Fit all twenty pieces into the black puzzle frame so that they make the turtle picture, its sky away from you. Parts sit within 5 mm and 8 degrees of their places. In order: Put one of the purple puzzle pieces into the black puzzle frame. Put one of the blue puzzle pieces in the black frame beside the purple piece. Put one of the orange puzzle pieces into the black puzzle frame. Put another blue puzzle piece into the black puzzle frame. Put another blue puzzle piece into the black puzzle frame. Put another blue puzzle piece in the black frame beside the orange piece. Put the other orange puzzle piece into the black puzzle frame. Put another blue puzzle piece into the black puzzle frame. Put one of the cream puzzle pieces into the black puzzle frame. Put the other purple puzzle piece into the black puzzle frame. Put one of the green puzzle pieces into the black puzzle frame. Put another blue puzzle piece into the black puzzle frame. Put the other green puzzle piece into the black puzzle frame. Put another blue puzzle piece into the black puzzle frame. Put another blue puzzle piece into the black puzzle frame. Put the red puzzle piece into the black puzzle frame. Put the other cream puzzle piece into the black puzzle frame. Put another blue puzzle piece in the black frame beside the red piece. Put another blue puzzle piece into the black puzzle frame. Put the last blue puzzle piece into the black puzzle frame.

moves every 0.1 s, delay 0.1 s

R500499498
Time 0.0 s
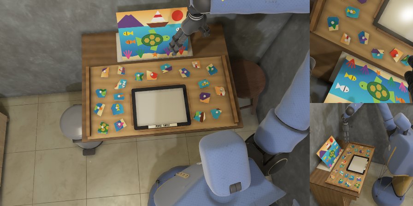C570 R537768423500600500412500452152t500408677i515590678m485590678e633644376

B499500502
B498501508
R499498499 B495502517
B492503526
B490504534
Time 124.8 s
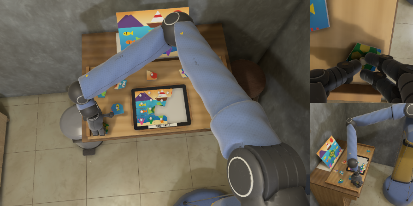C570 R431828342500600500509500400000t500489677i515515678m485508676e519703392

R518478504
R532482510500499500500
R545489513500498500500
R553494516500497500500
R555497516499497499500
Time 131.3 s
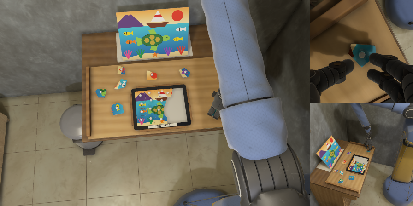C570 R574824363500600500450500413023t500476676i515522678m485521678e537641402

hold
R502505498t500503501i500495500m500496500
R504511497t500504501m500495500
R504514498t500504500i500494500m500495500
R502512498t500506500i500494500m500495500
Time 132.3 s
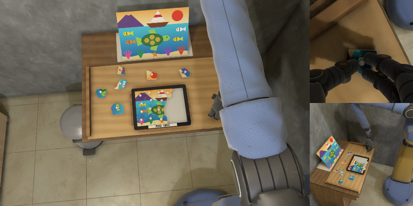C570 R575830362500600500451500413004t500485677i515513679m485510678e538647403

Rt500504498i500495498m500499499
Rt500505498i500493498m500499499
hold
R501498499
R501493499
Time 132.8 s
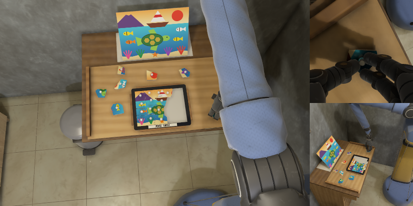C570 R575830362500600500451500413002t500486677i515513679m485508677e538647403

R500487499
R493481501500496500500
R484479502500492500500
R470483505500485500500
R458489508500478500500
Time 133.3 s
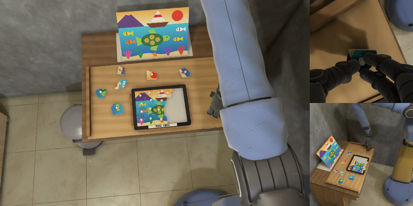C570 R568822364500600500461500408002t500486677i515513679m485508677e536636401

R450494510500474500500
R447497511500473500500
R447499511500473500500
R447499511500473500500
R447498511500473500500
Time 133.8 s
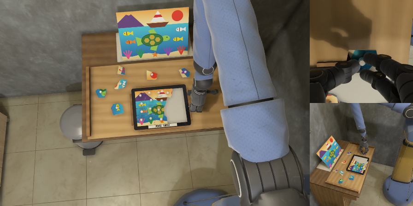C570 R541821370500600500508500400002t500486677i515513679m485508677e534628399

R449498511500474500500
R454499509501477501500
R462499507501481501500
R473502505500487500500
R484505503500492500500
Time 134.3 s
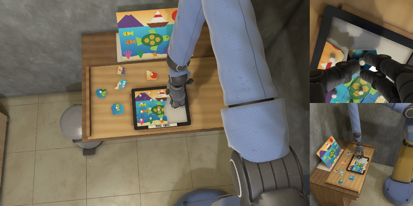C570 R519821374500600500544500410002t500486677i515513679m485508677e533628399

R493510501
R499512499501498501500
R501508498
R501502499
hold
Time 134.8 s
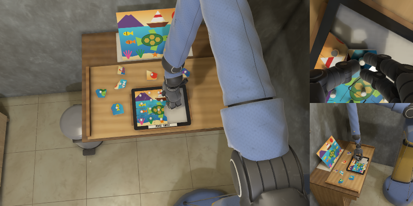C570 R517826375500600500548501412002t500486677i515513679m485508677e533633400

hold
R502499499
R502501498500499500500
R502503498
R501503499
R501503499
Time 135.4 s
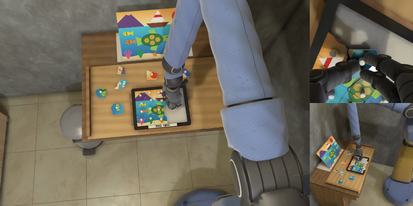C570 R517827375500600500549500413002t500486677i515513679m485508677e534634400

R500503499
R499502500
R497500501
R498500500
hold
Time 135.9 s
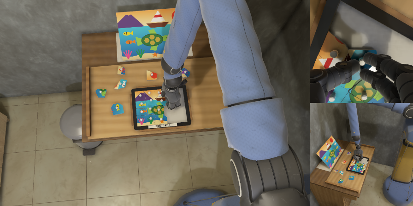C570 R516829375500600500549500413002t500486677i515513679m485508677e534636401

R502500500
hold
hold
R501499499
R501499499500499500500t500503499i500496499
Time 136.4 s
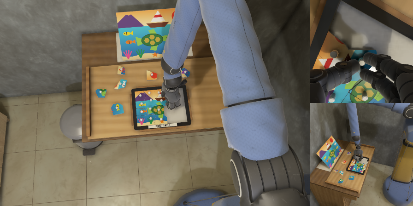C570 R516829375500600500549500413002t500486677i515512679m485508677e534636401

R501499499500498500500t500501500i500499500
R501499499500498500500t500499500i500501500m500501500
Rt500498500i500502500m500503500
Rt500496500i500504500m500504500
R501498499t500495500i500505500m500505500
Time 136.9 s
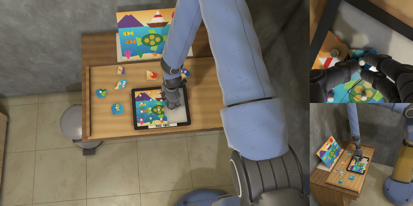C570 R516829375500600500551500414006t500484677i515514679m485510677e534636401

R501496499t500490500i500510500m500511501
R501490499t500493500i500507500
R499485499t500497500
R493483500i500501500
R483484502
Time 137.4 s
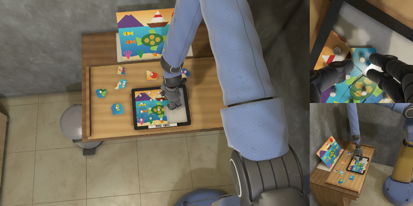C570 R515824375500600500551500414023t500476677i515523679m485521678e533632400

R467487505m500501500
R452492506
R443497507
R440498507
R439498508
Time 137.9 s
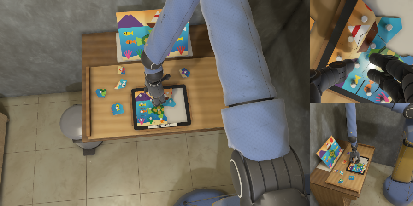C570 R490821379500600500550500414023t500477677i515523679m485522678e533635401

R440498507i500499500
R440498507
R439498508
R440498508
R439498507
